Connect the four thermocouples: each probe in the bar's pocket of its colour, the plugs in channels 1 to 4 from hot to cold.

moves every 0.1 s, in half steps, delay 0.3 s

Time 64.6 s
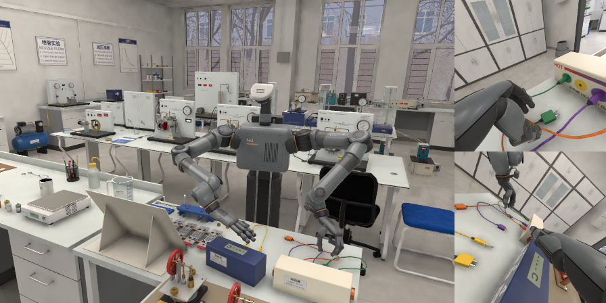C515 R508667532515598491585482451028t558603574i533643596m506653601r478644597e442608626 L605681537480594472419500558036t517480623i526427624m506428625r487460566e652580601

L492542478516502489500e455524468
L496544489
L499536496502500498500
L502520500
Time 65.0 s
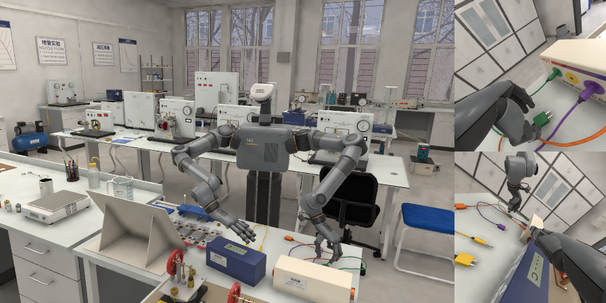C515 R508667532515598491585482451028t558603574i533643596m506653601r478644597e442608626 L602685530493599492421499561036t517480623i526427624m506428625r487460566e642583592

hold
L500504502
hold
R498500500 L500504502500500500500t500498500i500502500m500502500
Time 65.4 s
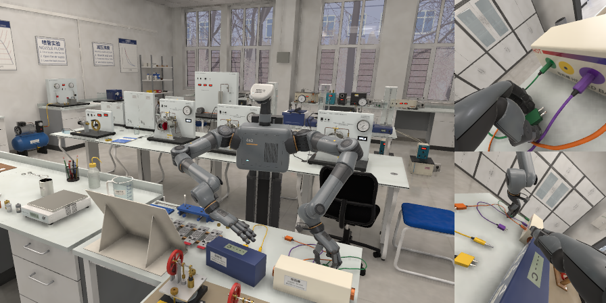C515 R508667532515598491585482451028t558603574i533643596m506653601r478644597e443608626 L602692528496600497421499561036t517480623i526427624m506428624r487460566e637587589

R495502503500502500500 L501504504502500498500t500496500i500504500m500504500
R488504508500506500500 L501504504503500496500
R481508513500508500500 Lt500496500i500504500m500504500
R477508514500510500500 Li500504500m500503501
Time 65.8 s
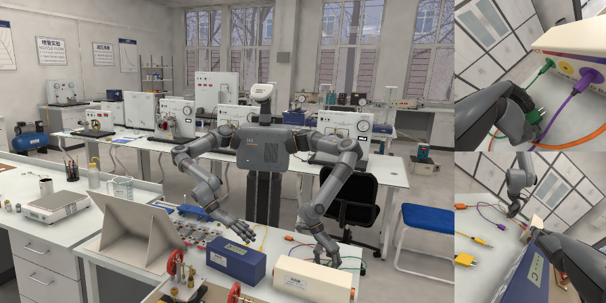C515 R508667532515598491585482451028t558603574i533643596m506653601r478644597e442608626 L602692528497600497421500561034t517479623i526428624m506428624r487460566e637587588

R474510518500514500500e477486524 Lt500497500i500504500m500504500
R472510519500516500500 Lt500496500i500504500
R472510519500514500500 Lt500496500i500504500m500504500
R474512518500514500500 L502498502t500501500i500502500m500501500
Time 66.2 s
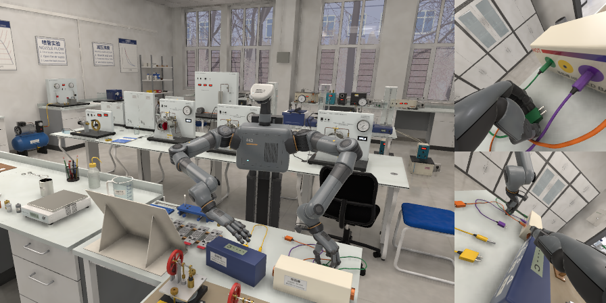C515 R502669536515598490581482444028t558603574i533643596m506653601r478644597e438606631 L602692529498600498421500561025t517475623i525434624m506434624r487460566e636587588

R477510516500512500500 L511478498t501485496i499507498m500506498r500500499
R479508515500510500500 L522454490t503469488i499514495m500513494r500500497
R483506513500508500500 L534428480t505456479i498522491m500520490
R488504510500506500500 L541414475r500500497
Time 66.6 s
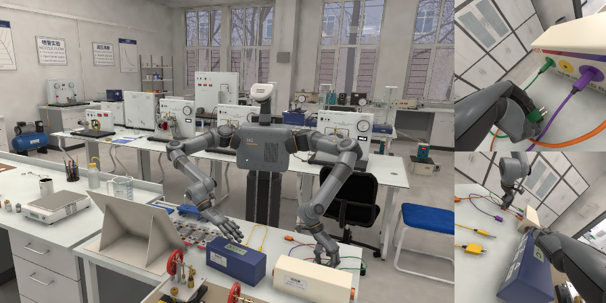C515 R496671540514598488574482435028t558603574i533643596m506653601r478644597e433604637 L603691529498600498421500561022t517474623i525436625m506436624r487460566e637586589

R493502507 L541408475r500500497
R498502502500502500500 L534414478
L521446487t507460480r500500497
R500500500
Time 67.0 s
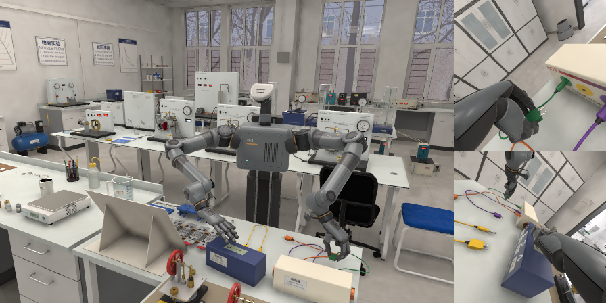C515 R494672542513598488571482432028t558603574i533643596m506653601r478644597e431604640 L611673524498600498421500561018t515471623i525436624m506436624r487459562e645577595

Lr500499497
hold
L500500500
Lr500499498
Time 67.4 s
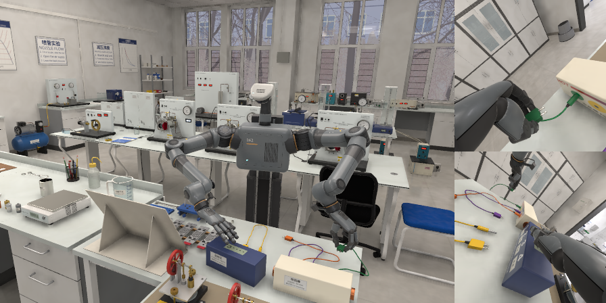C515 R494672542513598487571482432028t558603574i533643596m506653601r478644597e431604640 L614666522498600498421500561018t516471623i525436624m506436624r487459560e647575597

L506476503
L513434506
L518404511
L517398519
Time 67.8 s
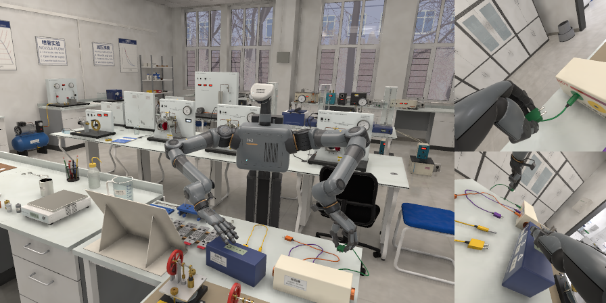C515 R493672542513598488571482432028t558603574i533643596m506653601r478644597e431604640 L614664522498600498421500561018t516471623i525436624m506436624r487458557e648574598

L510400524
L498400524e516468535
L473420526502498500500
L438450529
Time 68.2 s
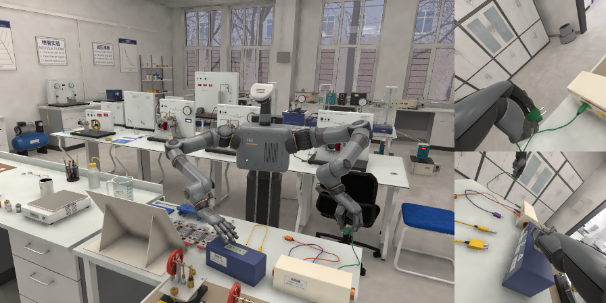C515 R494672542513598487571482432028t558603574i533643596m506653601r478644597e431604640 L618645525498600497421500561018t516471623i525436624m506436624r486458556e653569605

L412478527
L400498523
L398512522
L398516522
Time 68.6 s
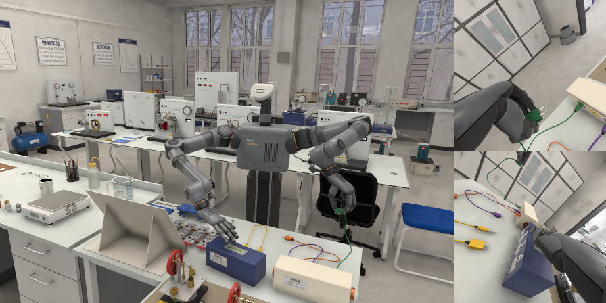C515 R494672542513598487571482432028t558603574i533643596m506653601r478644597e431604640 L606630532498600498420500560018t516471623i525436624m506436624r486458556e652563607

L400516523e433494453
L402520523502498500500
L407534520
L416554513
